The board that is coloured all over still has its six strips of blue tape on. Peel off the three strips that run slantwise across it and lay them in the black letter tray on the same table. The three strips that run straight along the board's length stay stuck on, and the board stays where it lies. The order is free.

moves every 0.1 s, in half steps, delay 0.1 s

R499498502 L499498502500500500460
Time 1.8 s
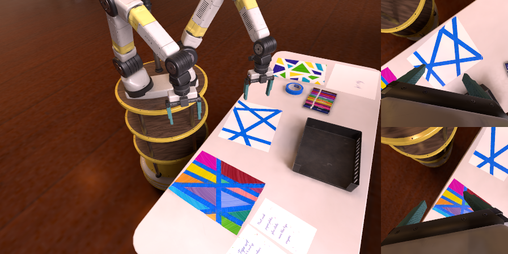C545 R484663429500600500598500519110e427553482 L574680485500600500598500519110e534556541

R504502495500506497500 L497502490500502500460
R509510484498514493500 L493508472500506500460
R518518473497522490500 L494514452500512500500
R525524467498530486500 L493518437500516500460
R536528457497538480500 L492524418498520499470
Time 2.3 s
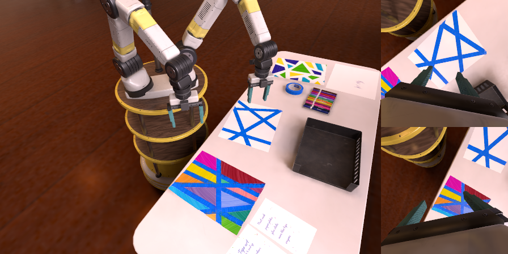C545 R488666423507600498600493503110e429555479 L573683475500600500599500512051e541560536

R541534446497546478500 L490530402498524499500
R546538440501550476500 L490534392500526500500e561562433
R547542438503552472500 L489534389500528500500e557566425
R547542438505552471500 L488534387498528499500e546568420
R547540438506552472500 L488534387498528499500e537568415
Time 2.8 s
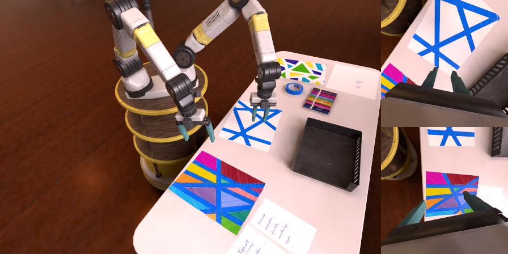C545 R501678407527596492586472458110e435563468 L571693446500600500599501486040e555576518

R549538439509550472500 L488534387498526499500e527572412
R549540439511550469500 L489534389498526499500e519574409
R549540439513548467500 L489534389498528499500e510578407
R550540438514548468500 L488534387498528499500e502582406
R550540438517546468500 L489536389498526499500e492586406
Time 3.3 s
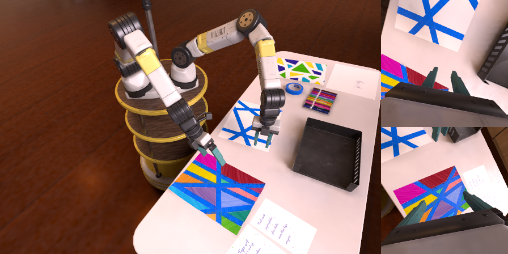C545 R515689389547587486548461421110e437577454 L568703414499600501592501461040e559597493

R550540438520544467500 L491538390498526499500e480588404
R549538436522544464500 L489538399498526499500e472588408
R549538439524542465500 L491536413498522499500e466582419
R547540438525540464500 L494534432498516499500e467572435
R551542440526538462500 L495532454498512499500e472560451
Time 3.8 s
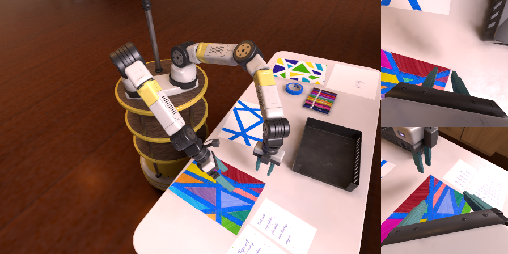C545 R529701372565573480501474404110e436599438 L566713388499600501582501443040e552618471

R544542443527536465500 L496530472
R540540450523530470500 L499526489498502499500
R532538461518522476500 L500518500
R523536473515516481500
R514530485510508487500 L497498500498500499500
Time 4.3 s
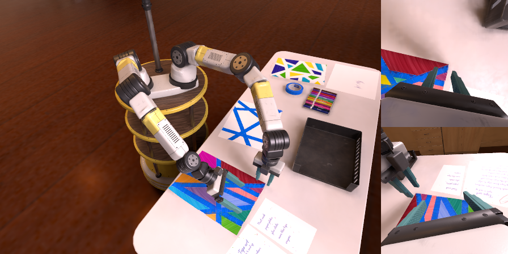C545 R539713359576561477472498404110e436624430 L566720384500600500580501440040e550625467

R504528495502504494500
R500518500
hold
hold
hold
hold
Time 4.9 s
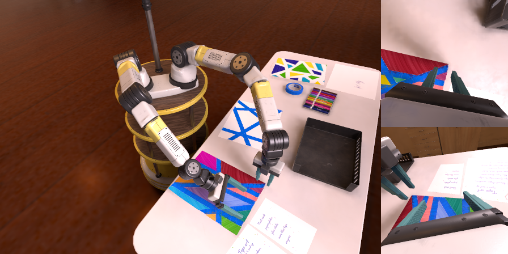C545 R540717358577559476470500405110e436629429 L566720384500600500580500440040e550624467

hold
hold
R496496505 L495496504
R496494505
L498496503
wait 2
R494508501 L496508502498500499500
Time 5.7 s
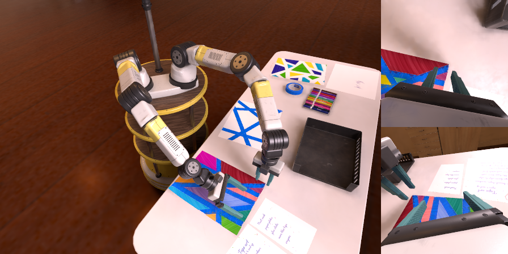C545 R540717358577559476470500405110e436628429 L566719384500600500580500440040e550624468

R493520500 L493520500498502496500
R494528501 L494526501
R496530502 L494524501498500499500
R496526502 L499520502498500499500
R496522502 L499516502
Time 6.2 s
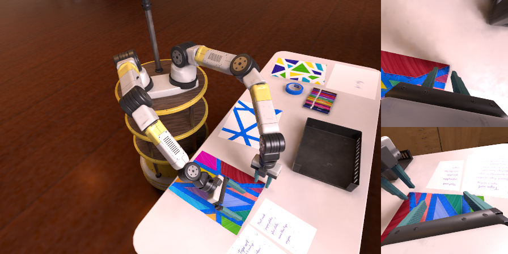C545 R539723358577559476470500404110e436635429 L565726384502600499580498440040e550626467

R498518503 L497514500
R499514502 L496510502
R496514502
R496518502 L499500502
hold
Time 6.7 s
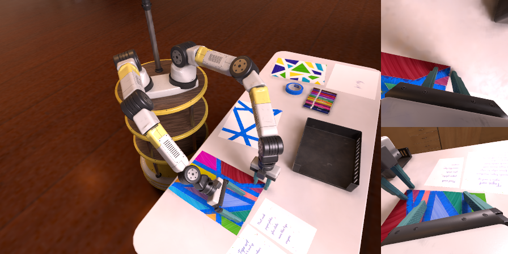C545 R539726358578558476471500404110e436638429 L565728384502600499580498439040e550628466

hold
L499498502
L499496502
L502496501
L503496500
L500500500
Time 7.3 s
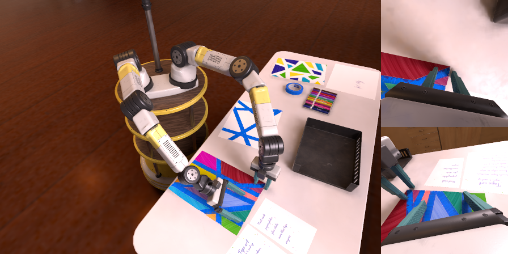C545 R539726358578558476471500404110e436638429 L566728384502600499580498439040e550628466

L497504500
hold
hold
L499502502498500499474
hold
hold
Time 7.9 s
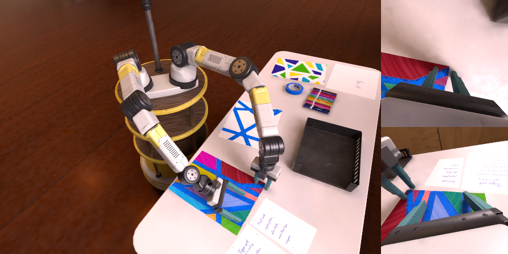C545 R539726358578558476471500404110e436638429 L566728384502600498579497439040e550628466

R498518503502500504500
hold
hold
hold
hold
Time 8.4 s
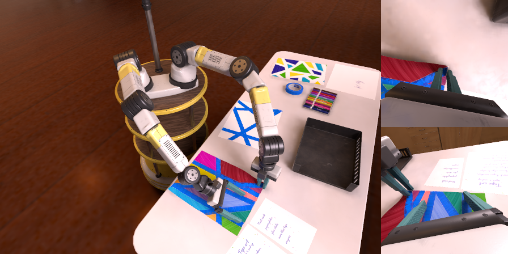C545 R539726358578558477471500404110e437638429 L566728384503600498579497439015e550628466

hold
L496502502500500500521
L496502502498500499500
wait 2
L495502504
hold
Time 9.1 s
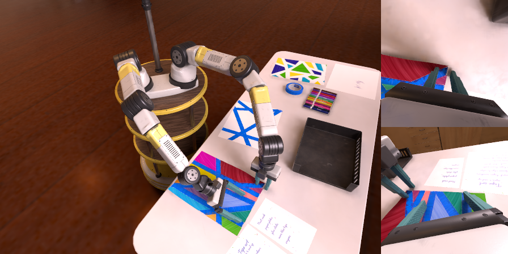C545 R539726358578558477471500404110e437638429 L566728384503600497579496439035e550627467

L496502505
hold
hold
L495502504501500498500
hold
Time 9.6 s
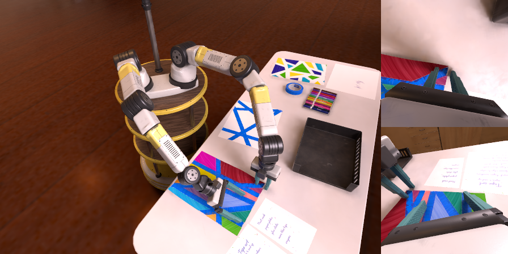C545 R539726358578558477471500404110e437638429 L566728384503600497580496440035e550627467

hold
hold
L498502503500500500480
hold
hold
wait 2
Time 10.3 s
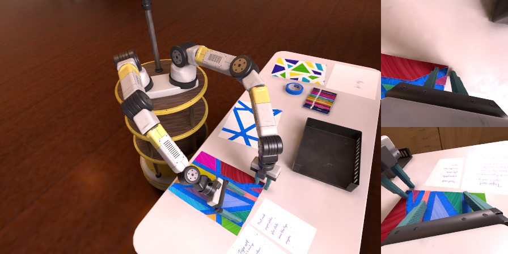C545 R539726358578558476471500404110e437638429 L566728384503600497579496439025e550627467

L498502503500500500497
hold
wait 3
L498498503
L498496503500500500493
L498496503500500500493
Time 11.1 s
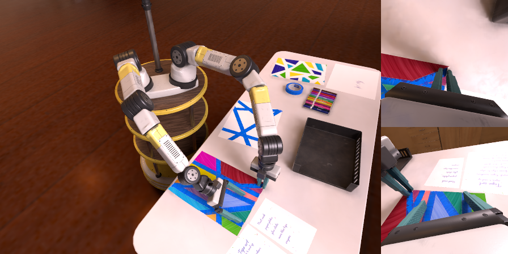C545 R539726358578558476471500404110e437638429 L566728384504600497579496439013e550627467

L498496503500500500487
hold
hold
hold
hold
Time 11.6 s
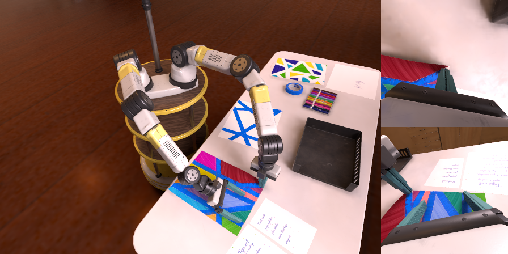C545 R539726358578558476471500404110e437638429 L566728384504600497579495439001e550627467

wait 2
L490496503
L483492502
L478492503
L473492502e498498499
L469490501
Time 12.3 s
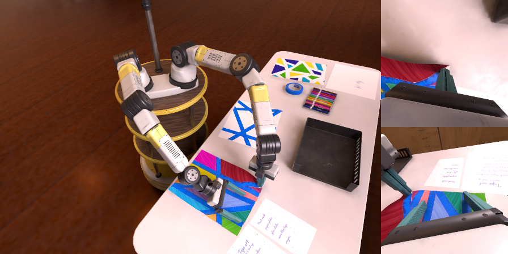C545 R539726358578558476471500404110e437638429 L563727384504600497579495439001e550625467

L465490503
L459490501
L454490505499502504500
L448488508498506509500
L450490512498508509500
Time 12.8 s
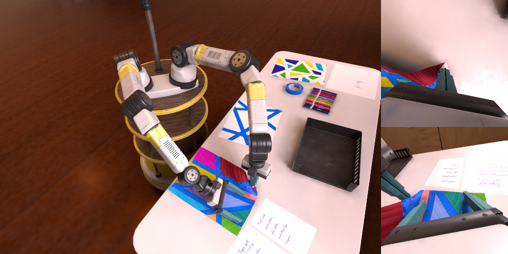C545 R539726358578558477471500404110e437638429 L554724385503600497579496439001e550620468

L463494509
hold
L490500503500502503500
hold
hold
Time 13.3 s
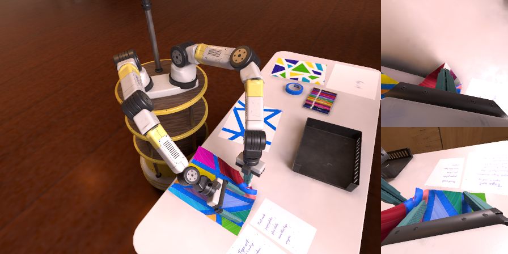C545 R539726358578558477472501404110e437638429 L549723386500600496577497436001e550618469

L506502502502500501500
L520506500503498500500
L532508497501498498500
L538508494500498497500
L539508495500496497500
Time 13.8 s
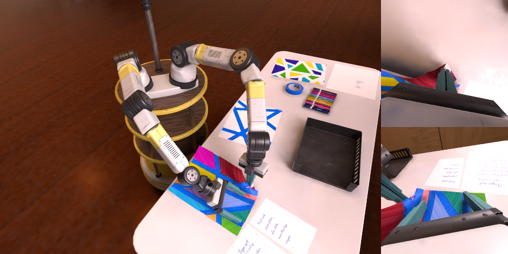C545 R539726358578558477471500404110e437638429 L555725386500600497578498437001e550621468

L536508495500496497500
L532504494500498497500
L526504495500498497500e498526493
L522504497500498497500e499524494
L520502500500498497500
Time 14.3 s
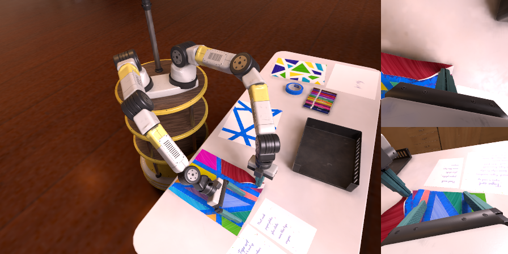C545 R539726358578558476470500405110e436638429 L563727384502600497579497439001e550626467

hold
L507498500
hold
hold
hold
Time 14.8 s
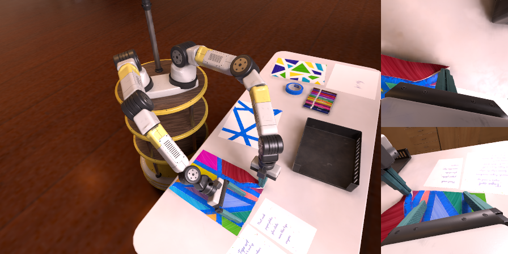C545 R539726357578558475470500405110e436638429 L566727384503600497580496440001e550627467

hold
L500498503
hold
L499498502
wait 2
R494504508
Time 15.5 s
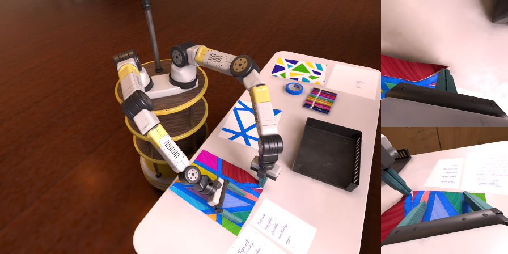C545 R539726357578558475470500405110e436638429 L566727384503600497580496440001e550627467

R497492508
R507478510500502500500
R520466513498506499500
R526474512500508497500
R529484512498508496500
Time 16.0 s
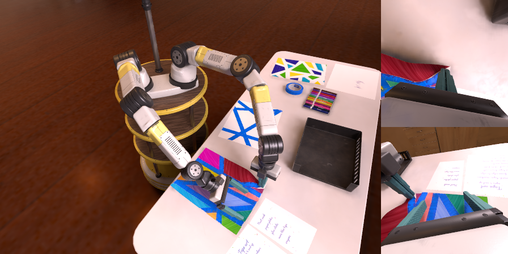C545 R543721359577557473466500406110e437633429 L566727384503600497580496440001e551627467

R523494513500508497500
R517494511500506497500
R508494506498504499500
R500496503
hold
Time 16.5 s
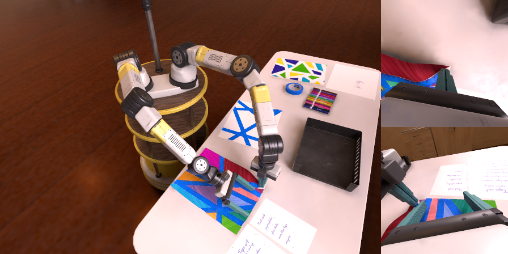C545 R548721361576556468462500408110e437635429 L566727384503600497580496440001e551627467

hold
R498498503494496501500
R498498503488490503500
R496500502484488505500
R498498503481488508500
R498498503478484509500
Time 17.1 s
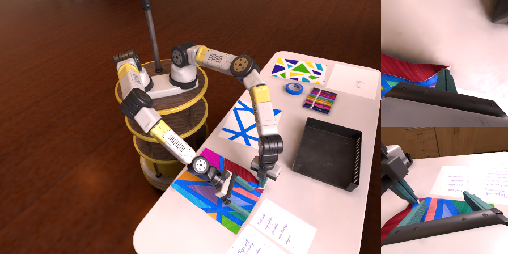C545 R548721361577556468468490406110e436636429 L566727384503600497580496440001e551627467

R500496503476482509500
R496500502473482512500
R498500503473480512500
R496498502473480512500
R496500502472480511500
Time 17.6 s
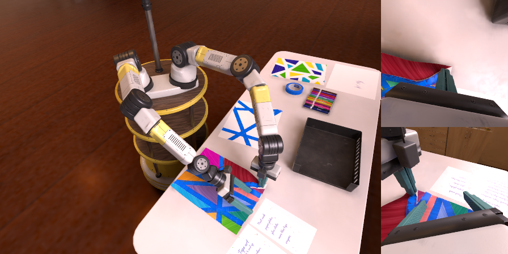C545 R548721361577556468487465407110e435636428 L566727384503600497580496440001e551627467

R496500502470480513500
R494506501470480513500
R494512498469480514500
R492516497468480516500
R491520498467480517500
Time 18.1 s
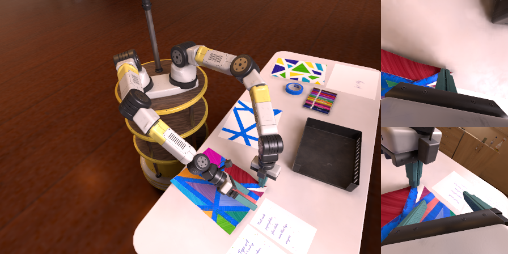C545 R549718362578555469508443419108e434636428 L566727384503600497580496440001e550627467

R490524497467480517500
R490528497465480516500
R490532497464480518500 L499498502
R488534496463480519500
R489536494463478519500
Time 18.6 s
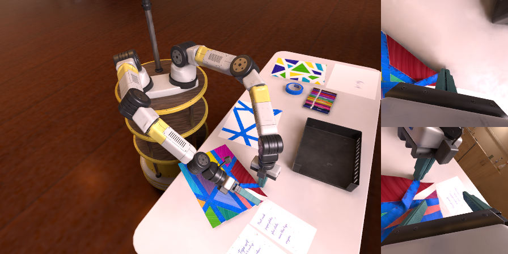C545 R549716362578555470529426439106e434635428 L566727384503600497580496440001e550627467

R489538494464478518500
R488540496462480516500
R490542497462480516500
R490542497465480516500
R490542497465480516500
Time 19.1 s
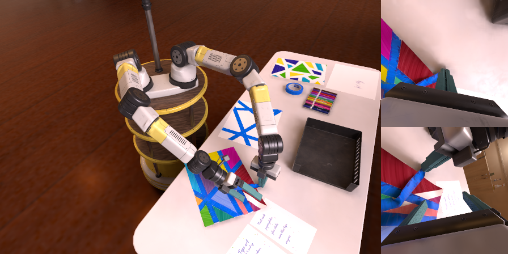C545 R549716362577556469547418469105e434635428 L566727384503600497580496440001e550627467

R490542497466478515500
R490542497468478516500
R490544497468478516500
R491544498466478515500
R491544498466480515500
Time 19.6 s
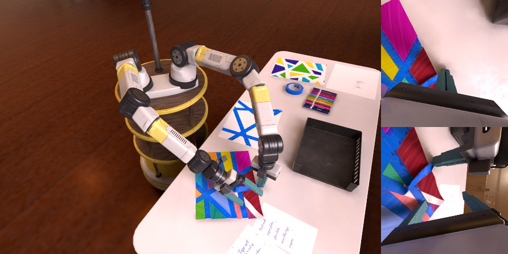C545 R549716361576556468560420501104e434636428 L566727384503600497580496440001e550627467

R492542501469480514500
R492542501469478514500
R492540501470478513500
R493538502473480512500
R493536502475480513500
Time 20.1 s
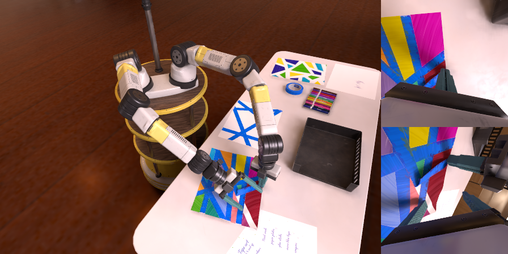C545 R548717361576556466565433536106e433636428 L566727384503600497580496440001e550627467

R495532504475478513500
R495528504476478512500
R495524504477480510500
R494520501477480510500
R496516502476480512500
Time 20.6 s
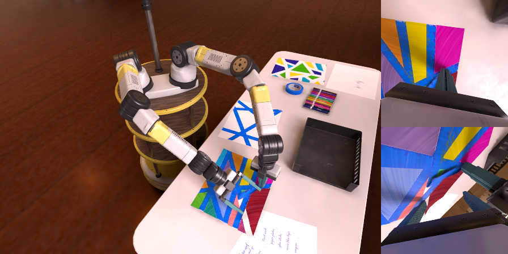C545 R548719361575557466563455563108e433638428 L566727384503600497580496440001e550627467

R496510502474480511500
R496504502474480511500 L499498504
R496500499474480511500
R497498500474480511500
R499498502473480512500
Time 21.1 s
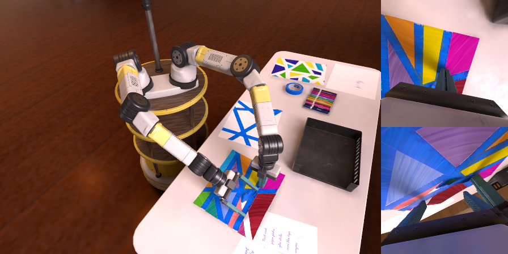C545 R548722361575557466552480583110e432640427 L566727384503600497580496440001e551627468

R500496503473480512500
R499496504473480512500
R496496502474482511500
R499496502485488506500
hold
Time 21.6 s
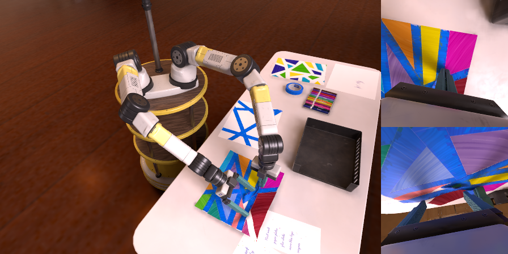C545 R548721361575557466537507593110e432641427 L566727384503600497580496440001e551627467

hold
hold
R498498503486492505500
R498498503474482511500
R499498502473480512500
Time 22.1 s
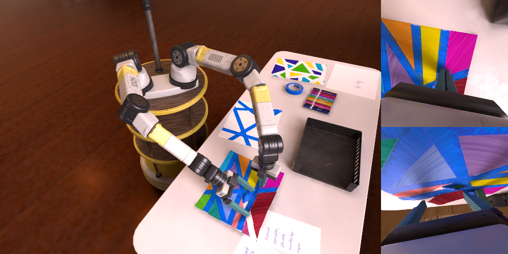C545 R548722361575557466532515594110e432641427 L566727384503600497580496440001e551627467

R497498500473480512500
R498498503473480512500
R498498503473480512500
R496502502472480514500
R493508500471480515500
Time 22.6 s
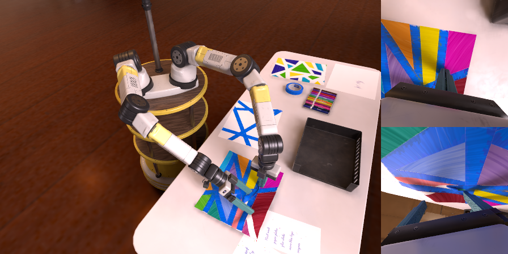C545 R549720361575556466513538592110e432641427 L566727384503600497580496440001e551627467

R492512501469480517500
R490518500469478517500
R490524500468478519500
R488528499468480519500
R488532499467480520500
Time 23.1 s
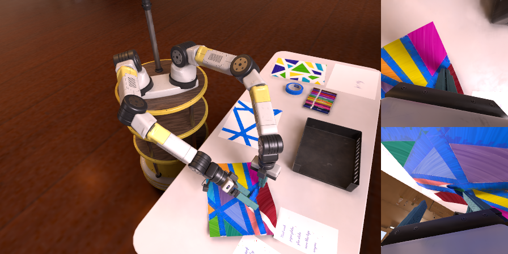C545 R550717361576555467490562578108e430642427 L566727384503600497580496440001e550627467

R487536497466478522500
R487538497464478520500
R486542495464480520500
R485544493464480520500
R486546495463478522500
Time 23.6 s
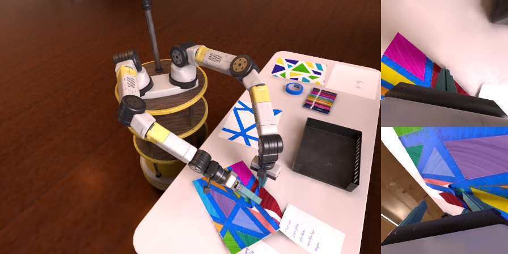C545 R550716362577555467469577556106e429643427 L566727384503600497580496440001e550627467

R486548495466478522500
R486548495466480522500
R485550493465480519500
R485550496465480519500
R485548496468480519500
